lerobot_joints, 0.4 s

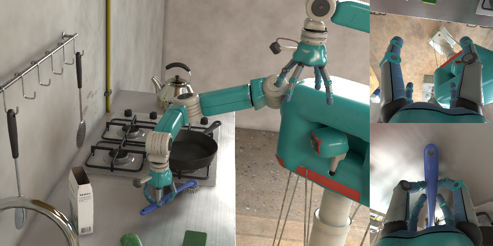R joints 49 58 -47 86 -104 95 -10, 480 -374 45, -9 0 -100, -73 -68 6, 29, tips 0 -20 122, 23 0 123, 0 22 123, -21 0 123. L joints 151 27 -109 61 -23 99 -33, 355 -13 503, 0 0 -100, 0 -100 0, 126, tips 0 73 123, 73 0 123, 0 -73 123, -73 0 123. Torso joints 537. Camera 1352 511 879, -67 -62 -41, -70 71 7
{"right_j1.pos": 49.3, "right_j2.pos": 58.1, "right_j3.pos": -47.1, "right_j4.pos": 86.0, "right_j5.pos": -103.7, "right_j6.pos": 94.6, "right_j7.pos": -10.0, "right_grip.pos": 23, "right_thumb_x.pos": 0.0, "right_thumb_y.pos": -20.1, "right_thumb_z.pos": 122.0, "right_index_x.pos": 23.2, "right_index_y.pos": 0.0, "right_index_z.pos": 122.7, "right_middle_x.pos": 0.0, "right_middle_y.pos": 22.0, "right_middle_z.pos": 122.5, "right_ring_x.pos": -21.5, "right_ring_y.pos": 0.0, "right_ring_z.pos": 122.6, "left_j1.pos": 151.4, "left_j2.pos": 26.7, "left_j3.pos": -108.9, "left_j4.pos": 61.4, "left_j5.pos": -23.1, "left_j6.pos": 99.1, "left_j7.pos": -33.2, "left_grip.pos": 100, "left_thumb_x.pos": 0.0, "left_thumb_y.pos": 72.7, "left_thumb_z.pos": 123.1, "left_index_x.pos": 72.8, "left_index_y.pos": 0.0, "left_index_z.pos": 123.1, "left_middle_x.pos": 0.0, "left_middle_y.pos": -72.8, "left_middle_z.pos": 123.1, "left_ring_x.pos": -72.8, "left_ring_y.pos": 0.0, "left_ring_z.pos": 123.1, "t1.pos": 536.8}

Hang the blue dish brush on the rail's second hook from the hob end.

{"right_j1.pos": 56.8, "right_j2.pos": 64.0, "right_j3.pos": -45.0, "right_j4.pos": 88.7, "right_j5.pos": -95.8, "right_j6.pos": 101.9, "right_j7.pos": -8.3, "right_grip.pos": 11, "right_thumb_x.pos": 0.0, "right_thumb_y.pos": -12.0, "right_thumb_z.pos": 119.0, "right_index_x.pos": 6.7, "right_index_y.pos": 0.0, "right_index_z.pos": 115.2, "right_middle_x.pos": 0.0, "right_middle_y.pos": 6.6, "right_middle_z.pos": 115.5, "right_ring_x.pos": -6.0, "right_ring_y.pos": 0.0, "right_ring_z.pos": 115.5, "left_j1.pos": 151.4, "left_j2.pos": 26.7, "left_j3.pos": -108.8, "left_j4.pos": 61.2, "left_j5.pos": -23.1, "left_j6.pos": 99.3, "left_j7.pos": -33.2, "left_grip.pos": 100, "left_thumb_x.pos": 0.0, "left_thumb_y.pos": 72.7, "left_thumb_z.pos": 123.1, "left_index_x.pos": 72.8, "left_index_y.pos": 0.0, "left_index_z.pos": 123.1, "left_middle_x.pos": 0.0, "left_middle_y.pos": -72.8, "left_middle_z.pos": 123.1, "left_ring_x.pos": -72.8, "left_ring_y.pos": 0.0, "left_ring_z.pos": 123.1, "t1.pos": 536.0}
